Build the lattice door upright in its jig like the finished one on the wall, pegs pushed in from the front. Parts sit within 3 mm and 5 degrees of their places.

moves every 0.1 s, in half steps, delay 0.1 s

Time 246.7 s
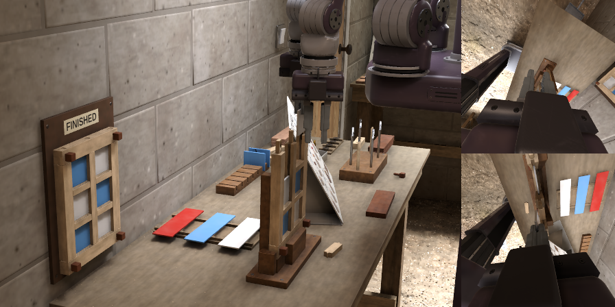C516 R541586652500600500407500537004e580483687 L542585587500600500401500513019e564467611

R491510507
R499516504
R501518502 L502498501
R502516501
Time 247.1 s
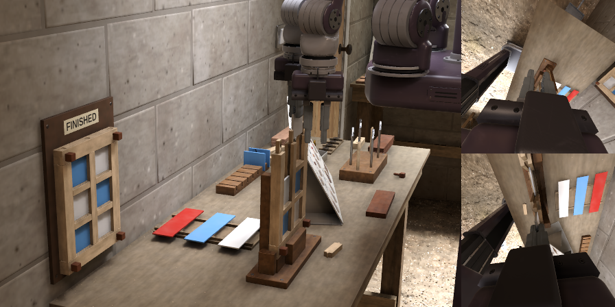C516 R539588653500600500407500538004e578485687 L542586587500600500401500513019e564467611

R502508501
hold
hold
hold
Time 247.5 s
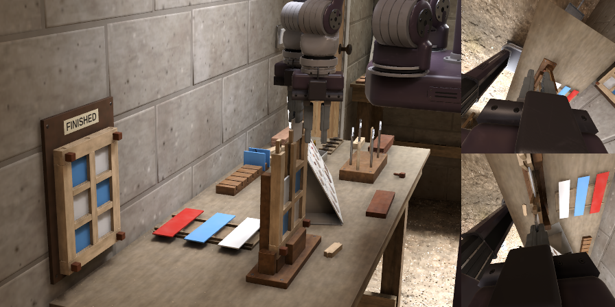C516 R538590653500600500407500538004e577487686 L542586587500600500401500513019e564467611

R503540503
R504576505
R503568503
R502536501
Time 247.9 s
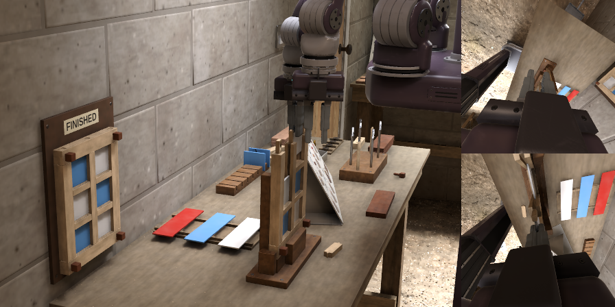C516 R539601653500600501407500538004e575492684 L542585587500600500401500513019e564467611

R502514501
hold
hold
hold
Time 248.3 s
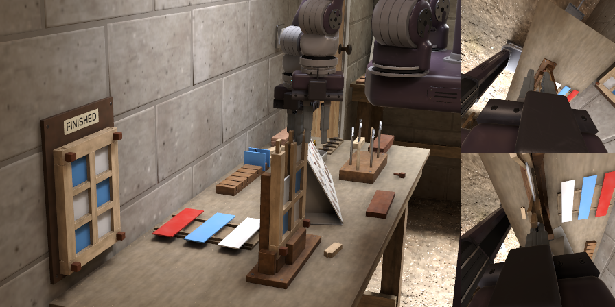C516 R539604653500600500407500538004e573495683 L542585587500600500401500513019e564467611

R501498502500500500515
hold
hold
hold
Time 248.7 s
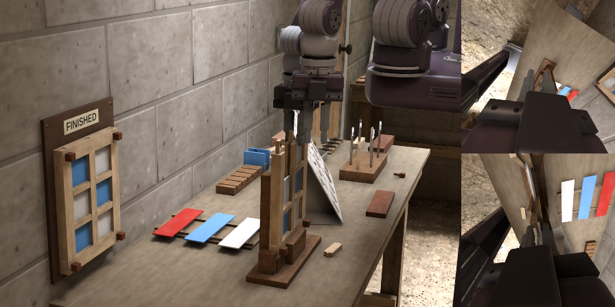C516 R538604653500600500407500538019e573495683 L542586587500600500401500513019e564467611

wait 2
R502466501 L511538501500504500529
R499432504500502500508 L519580503500508500500
R490416524500512500500 L526608503500514500500
R482424547502522499500 L528616503501520502500
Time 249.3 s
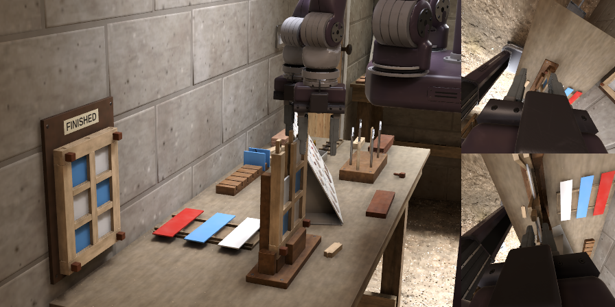C516 R538597653500600500408500538026e575490685 L544594587501600500401501516048e560472606

R474454563502530499500e503474524 L526610505499522502500e474596445
R471484574500534500500e483482538 L524600504498520501500e497596474
R468504581500538500500e475492538 L522594504498518501500e512596490
R467512590500546500500e470502543 L526604505498520501500e498602471
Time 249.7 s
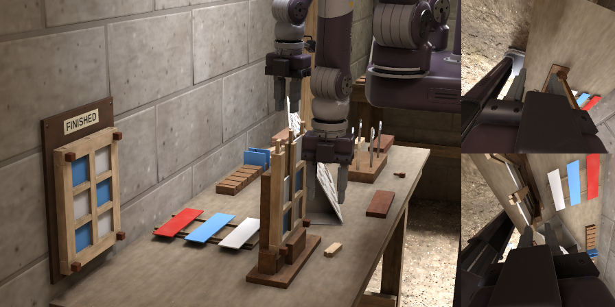C516 R533587665500600500417500556027e575483694 L549618587500600500405500530048e555491595

R466522594500550500500e467510546 L528610505498520501500e487608452
R464532595502554499500e465516547 L525604501498514501500
R468540596502556499500e463522546 L519582501498508501500
R473548599502556501500e463528546 L513546503
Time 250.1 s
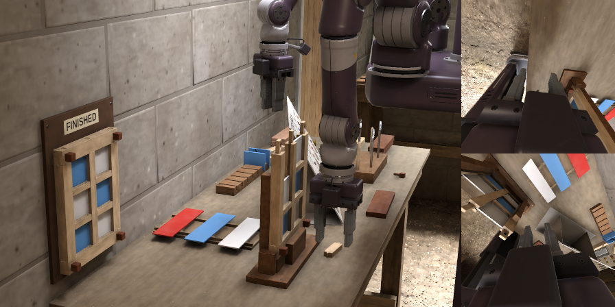C516 R525591685500600500442501582027e569484704 L554640587500600500409500542048e554513588

R478550600501556502500
R481554597501556502500 L503498503
R480558595502556501500
R480560593502554499500
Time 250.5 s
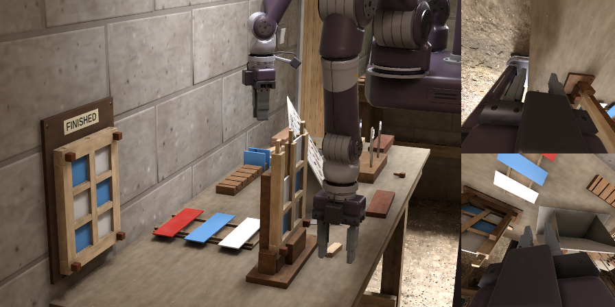C516 R520602705500600499480501598027e561490715 L555646587500600500410500543048e554520586

R479560591501550502500
R478560593501548502500
R479558591502544501500
R483552581502538501500
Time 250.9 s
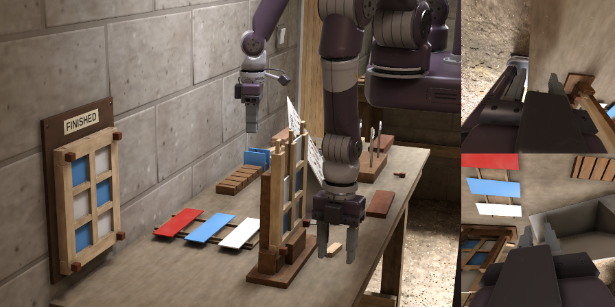C516 R515615725500600499518501598027e554501727 L555647587500600500410500543048e554520586

R489542565501528502500
R495520535501514502500
R499506513
hold
